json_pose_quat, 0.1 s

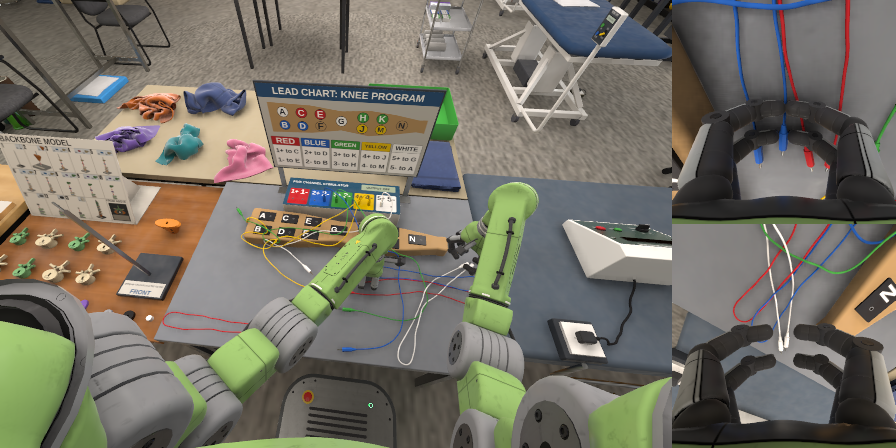R 492 -312 871, 0 0 -100, 79 62 0, 20, tips 19 -18 131, 18 18 130, -18 18 130, -18 -17 130. L 464 -53 758, 0 0 -100, -100 6 0, 0, tips 18 8 131, 18 -6 131, -18 -13 131, -18 12 131. Base. Camera 104 7 1544, 57 6 -82, 11 -99 0
{"right": {"position": [0.492, -0.312, 0.871], "rotation": [0.001, -0.439, -0.899, -0.001], "gripper": 0.020, "thumb": [0.019, -0.018, 0.131], "index": [0.018, 0.018, 0.130], "middle": [-0.018, 0.018, 0.130], "ring": [-0.018, -0.017, 0.130]}, "left": {"position": [0.464, -0.053, 0.758], "rotation": [0.000, 0.687, -0.726, -0.001], "gripper": 0.000, "thumb": [0.018, 0.008, 0.131], "index": [0.018, -0.006, 0.131], "middle": [-0.018, -0.013, 0.131], "ring": [-0.018, 0.012, 0.131]}, "base": [0.000, 0.000, 0.000]}

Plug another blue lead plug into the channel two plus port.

{"right": {"gripper": 0.019, "index": [0.018, 0.017, 0.130]}, "left": {"position": [0.464, -0.053, 0.756], "rotation": [0.001, 0.688, -0.726, 0.000], "thumb": [0.018, 0.007, 0.131], "index": [0.018, -0.001, 0.131]}}
